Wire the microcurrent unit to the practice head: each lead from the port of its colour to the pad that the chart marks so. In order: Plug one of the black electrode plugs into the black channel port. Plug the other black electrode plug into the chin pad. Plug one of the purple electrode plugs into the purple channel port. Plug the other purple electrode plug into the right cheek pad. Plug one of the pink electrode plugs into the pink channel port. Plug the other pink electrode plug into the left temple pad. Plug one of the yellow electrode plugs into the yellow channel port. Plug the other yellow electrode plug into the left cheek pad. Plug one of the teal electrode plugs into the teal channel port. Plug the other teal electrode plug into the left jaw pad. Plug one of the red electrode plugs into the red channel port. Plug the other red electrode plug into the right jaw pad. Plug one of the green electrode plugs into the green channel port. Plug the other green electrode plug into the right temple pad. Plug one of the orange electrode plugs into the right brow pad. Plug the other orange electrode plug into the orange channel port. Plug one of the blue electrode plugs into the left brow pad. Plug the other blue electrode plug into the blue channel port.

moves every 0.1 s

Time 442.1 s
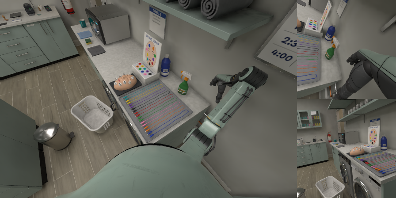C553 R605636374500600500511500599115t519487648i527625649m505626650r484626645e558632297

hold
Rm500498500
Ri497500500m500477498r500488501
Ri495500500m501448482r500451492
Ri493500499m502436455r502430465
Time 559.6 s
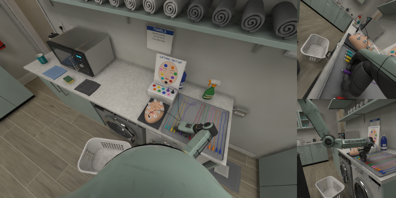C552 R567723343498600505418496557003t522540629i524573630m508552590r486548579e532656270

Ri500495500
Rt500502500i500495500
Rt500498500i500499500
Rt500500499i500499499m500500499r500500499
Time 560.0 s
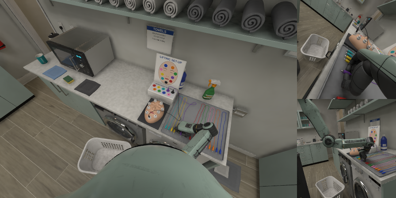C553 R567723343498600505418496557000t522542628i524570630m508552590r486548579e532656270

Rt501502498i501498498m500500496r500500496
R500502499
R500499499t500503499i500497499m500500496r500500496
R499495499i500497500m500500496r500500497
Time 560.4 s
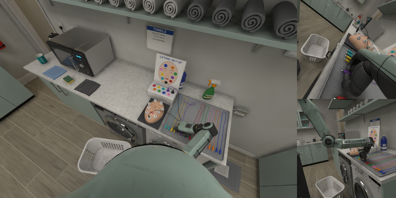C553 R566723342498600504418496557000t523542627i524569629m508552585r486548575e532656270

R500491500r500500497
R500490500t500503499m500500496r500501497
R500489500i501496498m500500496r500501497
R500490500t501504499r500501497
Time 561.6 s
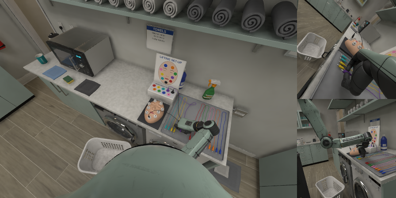C553 R563710345502599515417493556000t523545627i524568630m508553578r486551569e528657267

R479470517517499494500i504480487m500500499r500500499
R476473521517499494500
R475475523517499494500m500500498r500500498
R475476524517499495500
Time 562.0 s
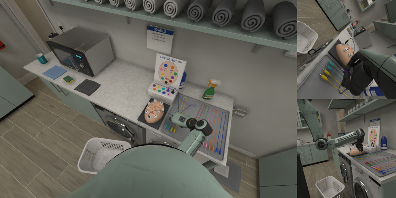C553 R553697356511591540416488552000t523545627i525568630m508554576r486551568e519660260

R474478524518499495500
R474480524518499494500
R473481525518499494500
R473482526518499494500
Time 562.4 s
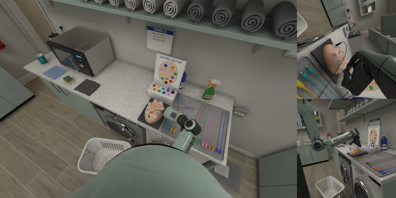C553 R542688368518576562413482547000t523545627i525568630m508554576r486551567e512662254

R473485527518499494500
R471490528518498494500
R471496528517498494500
R478510522514499496500
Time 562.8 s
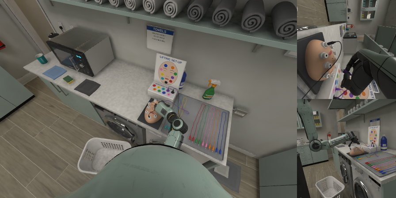C553 R530683381523557579411479540000t523545627i525568631m508554576r486551567e508662250

R486525513509500498500
R493523506
R498511502
R500503500501499500500
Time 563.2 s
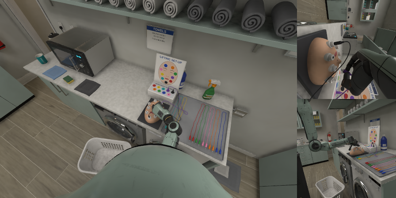C553 R527691383523552582411478539000t523545627i525568631m508554576r486551567e507662249

hold
hold
hold
Rt503518490
hold
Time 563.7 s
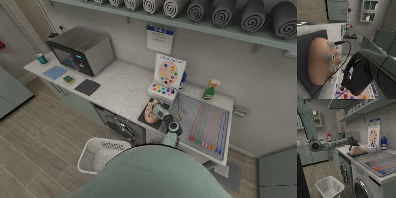C553 R527691383523551583410478538000t523545627i525568631m508554576r486551567e507662249

R500503500
R500510499500501499500
R499513499
R499511500
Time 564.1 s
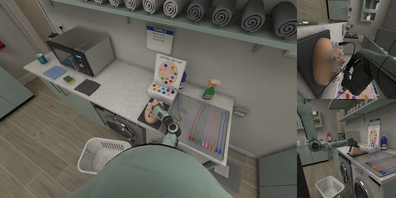C553 R527695383524551582411479539000t523545627i525568631m508554576r486551567e507662248

R499507500
R499504498t503518491i504479486
R500504496
R500504496
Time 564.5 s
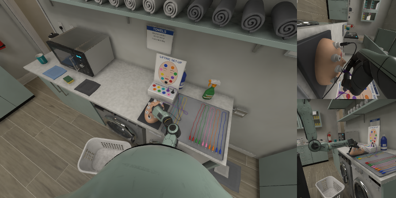C553 R527696383524551583411478539000t523545628i524568631m508554576r486551567e507662248

R499505495
R497505493
R496505491
R496505490
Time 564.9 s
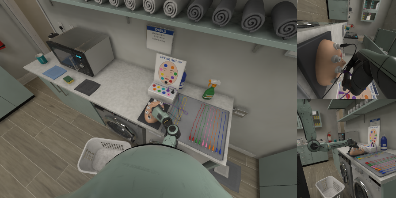C553 R526696381524551583411478539000t522545628i524568631m508554576r486551567e506662246

R496505490t503520488i504479487
R496504490
hold
R499503498t505521487i505477485
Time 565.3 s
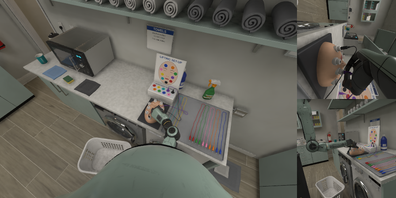C553 R526696379524551583411478539000t520546628i525569632m508554576r486551567e505662244

R500503500
hold
hold
R499502498
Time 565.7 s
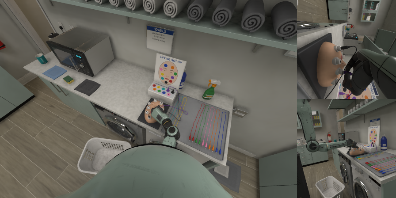C553 R526696379524551583411478539000t520546629i524569632m508554576r486551567e505662245

hold
hold
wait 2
Rt506523486i506476483
R499503499i506475483
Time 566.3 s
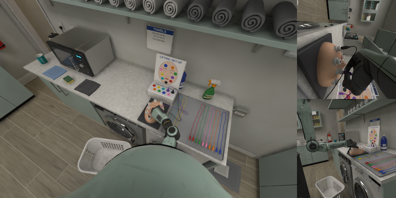C553 R526696379524551583411479539000t520546629i524569632m508554576r486551567e505662244

R499505499
R498508499
R498511499
R497513499
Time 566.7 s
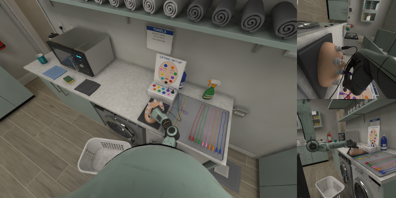C552 R525697380524551583411478539000t520546629i524569632m508554576r486551567e505662245

R497514499
R496514500
R496514500
R497514500
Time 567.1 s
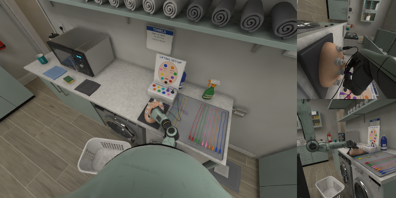C552 R525698380524550583411478539000t519546628i524569632m508554576r486551567e505662246

hold
hold
R498507499
R500501498
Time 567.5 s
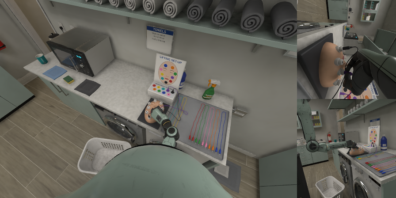C552 R525698380524550583411478539000t519546628i524569633m508554576r486551567e505662245

R500499498
R500498498
hold
hold
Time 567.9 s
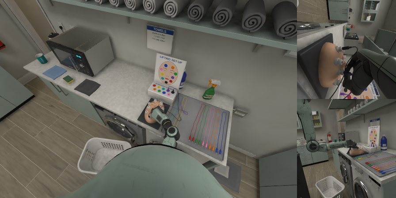C553 R525697379524551583411479539000t520545629i524568633m508554576r486551567e505662244

R500500498t506524485
R500501498t505517489i504481487m500500503r500499503
Rt503505496i501494494m500499507r500499506
R500499498t503495499i500504497m500499512r500500509
R502488497t502494500i499505498m500499510r500500508
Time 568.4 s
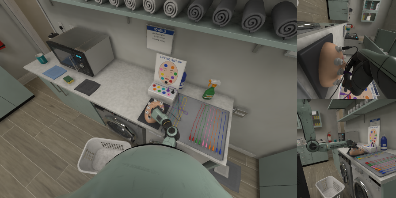C553 R525697379524551583411479539000t521544628i524569631m508552583r486550573e505662244

R505475495499501501500t502493500i500505499r500499506
R510471491498506504500t500497500m500500503r500498504
R515473488496511508500t500499500i500501500
R521480485495513510500i500499501
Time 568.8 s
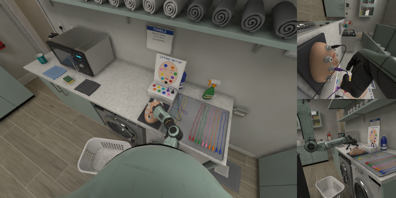C553 R530686375528556578416474548005t522539628i524574630m508552589r486549580e503662241

R527488481495513510500
R528495480495514510500i500499500
R529499480495514509500
R530502480494514509500
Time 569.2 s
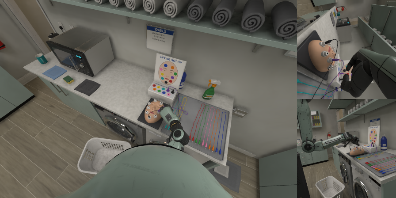C553 R542683366533566567432467566005t522539628i524573631m508552590r486548580e500661238

R530504480494514510500
R529506480495514510500
R529506480495515510500
R529507481494515509500
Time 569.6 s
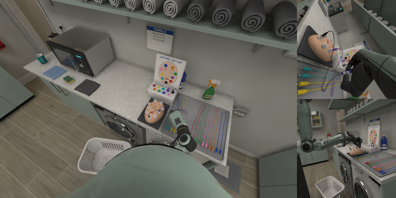C553 R556686356534577554454464581005t522539628i524573631m508552590r486548580e498661238

R529508481494514509500
R530508481494514510500
R530509481494514510500
R529510481494514509500
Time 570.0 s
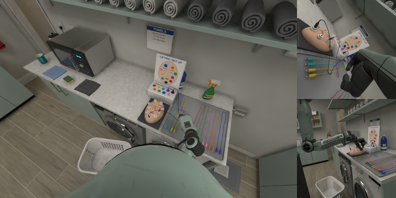C553 R569690347532586540478466591005t522539628i524573631m508552590r486548580e499662240

R529510481494514509500
R530510481494514510500
R529510481494514510500
R529511481494514510500
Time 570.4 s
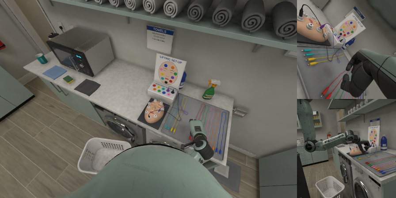C553 R582695337524594526503473596005t522539628i524573631m508552590r486548580e503662244

R530512481494514509500
R529513481494514509500
R529512481494514509500
R529513481494514510500
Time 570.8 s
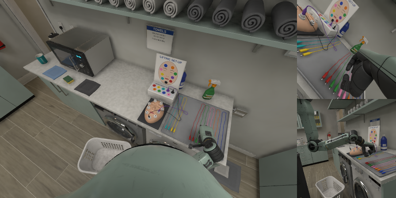C553 R595700328514598514527483595005t522539628i524573631m508552590r486548580e509662248

R528515482494513510500
R525518484495512508500
R519519488496510506500
R510513493497506503500
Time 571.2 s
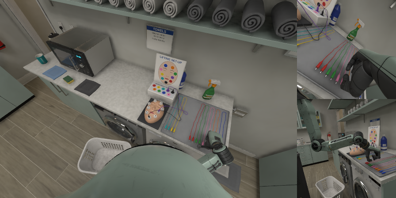C553 R605708321502600505546495589005t522539628i524573631m508552590r486548580e517661252

R503504498
hold
hold
hold
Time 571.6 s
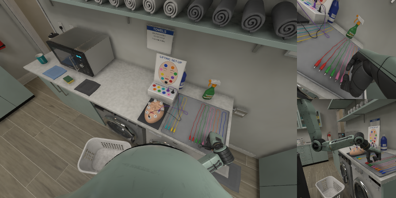C553 R606709320501600504548496588005t522539628i524573631m508552590r486548580e518661252

R498509502500499500500t500498500i500502500
R496517504t500495500i499506500
R495519504500499500500t500493501i499507500
R496517503t500495500
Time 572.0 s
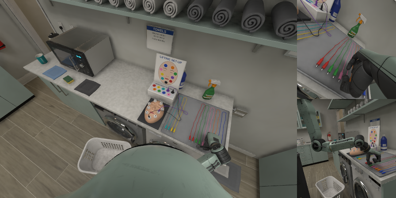C553 R605715322501600504546496589012t522534629i523578631m508552590r486548580e517661252

R498514502t500497500
R499511500
R500508500
R500506500
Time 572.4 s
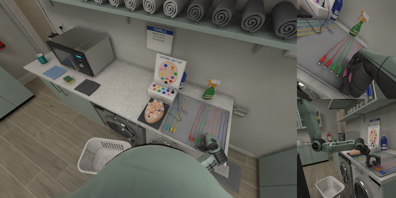C553 R604721322501600504546496589016t522532628i523581631m508552590r486548580e517661252

R501503502
R503502505
R506501511
R508501515t500500501
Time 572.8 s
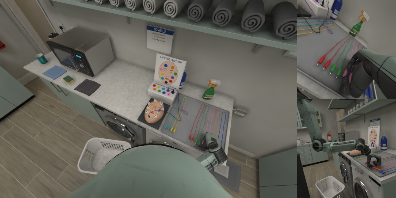C552 R606721325501600504546496589016t522532628i523580630m508552590r486548580e519661254

R509501517i499501500
R508501516
R506501512
R503501508
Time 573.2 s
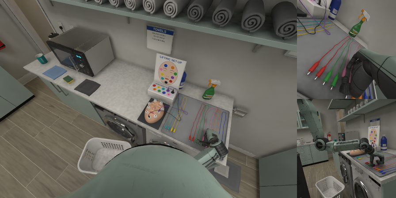C553 R609721331501600503546497589016t522532628i523581630m508552590r486548580e524660257

R501499503
R499497499t500499501
R499492498
R500487499
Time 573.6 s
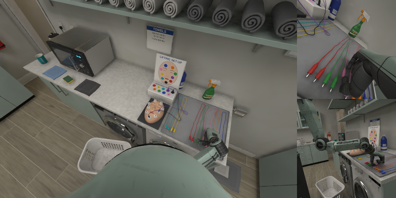C553 R609719331501600504546496589017t522531629i523581630m508552590r486548580e524660257

R500491499t500500499
hold
R500500500
hold
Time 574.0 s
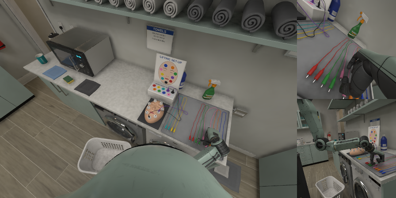C553 R609717331501600504546496589017t522531628i523581630m508552590r486548580e524660257

R500499500500498500500t500501500i500498500
R500497500500492500500t500505500i501495500
R500495501500485500500
R501494501500482500500i500496500
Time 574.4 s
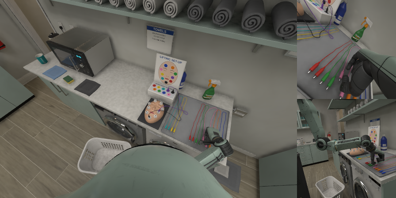C553 R609716331501600504532496595010t522535628i524577631m508552590r486548580e527659258

R501494500500482500500
R500495501501482500500t500501500
R500494501501482500500t500498500i500498499
R500494501500482500500t500504498i501493497m500500497r500500497
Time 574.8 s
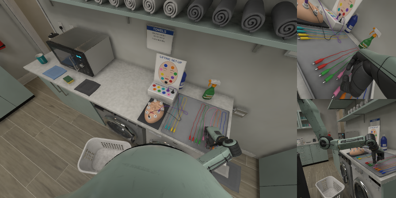C553 R609713332501600505504495600009t522536628i524575630m508552590r486548580e534657260

R501494501500482500500t500501500i500499500m500501500r501500500
R501494501500483500500t500502500i500498500m500501500r500500499
R501495502500483500500t500499501i499503501m500500502r500500501
R501495502500482500500i500502501
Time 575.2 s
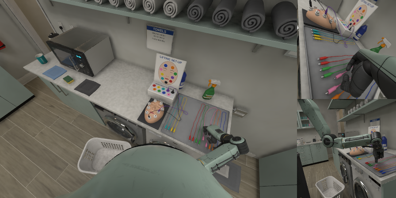C553 R609711333500600505476495597006t522538628i524574630m508552589r487548579e542654264

R501494502500482500500r500500501
R501494502500482500500
R501494502500482499500
R501495502500483499500
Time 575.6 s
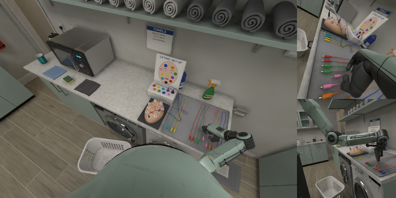C553 R610708333500600505450495587007t522537628i524575631m508552590r487548580e551649268

R501495503499483500500
R501495504499482500500
R502498504500482500500
R502504503500484500500
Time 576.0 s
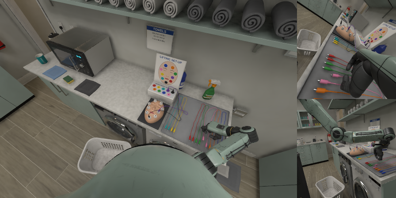C553 R610707335499600505429496570007t522537628i524575631m508552590r487548580e560642274

R502508503500487500500
R501507502500493500500
R500503501
hold
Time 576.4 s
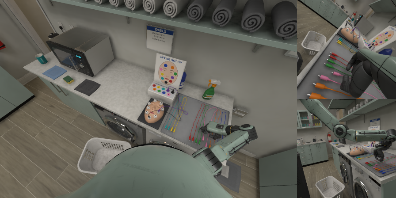C553 R611710335498600505423496563007t522537628i524575631m508552590r487548580e564638277

hold
hold
hold
R496511498500497500500
R493521496500495500500
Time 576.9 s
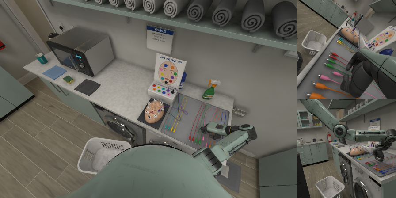C553 R610712335498600505421496562007t522537628i524575631m508552590r487548580e564638278

R492523496500495500500
R493520497500496500500
R496517498
R499512499500499499500
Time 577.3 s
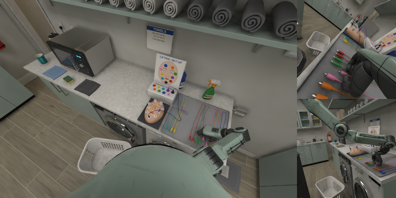C553 R607721334498600505418496557007t522537628i524575631m508552590r487548580e566636279

R500508500
R500506500500500500500
hold
Ri499501501
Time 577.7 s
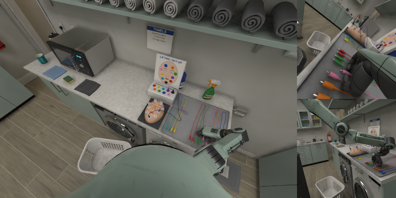C552 R607723334498600505418496557007t522537628i524575630m508552590r487548580e567635280

hold
hold
R500503500t500501501i500500501
Rt500504501i500496501
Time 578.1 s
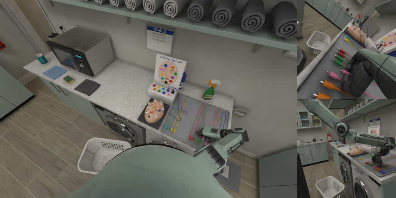C552 R607723334498600505418496557007t522537628i524575630m508552590r487548580e567635280

hold
Rt500504500i500501501
Rt500503500
Rt500503500
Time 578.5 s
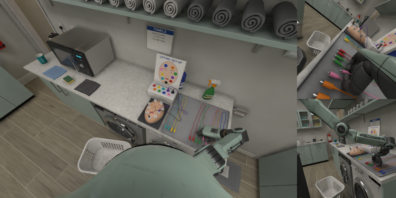C553 R607723334498600505418496557002t522542629i524573630m508552590r487548580e567635280

Rt500503500
Rt500503500
Rt500503500
Rt500503500
